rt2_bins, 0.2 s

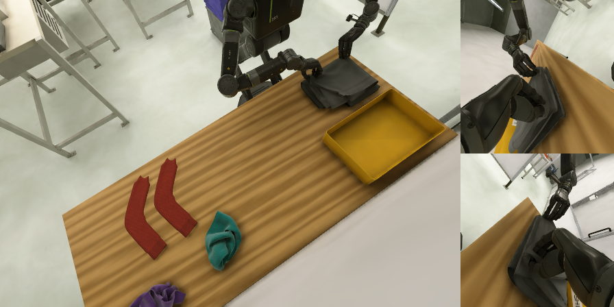R 344 16 857, 26 18 -95, -8 98 16, 22, tips 15 29 124, 21 65 125, 4 67 126, -12 61 122, -28 62 109. L 336 227 862, 40 -36 -84, 13 93 -34, 0, tips 14 -35 124, 24 -47 125, 4 -48 126, -13 -47 122, -28 -49 109. Base. Camera 908 -669 1786, -41 10 -91, 51 85 -14

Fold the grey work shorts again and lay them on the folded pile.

0 128 119 127 122 134 127 198 128 128 128 128 128 128 128 128 128 128 128 128 128 128 128 128 128 128 128 128 128 255 128 128 128 128 128 128 128 128 128 128 128 128 128 128 128 128 128 128
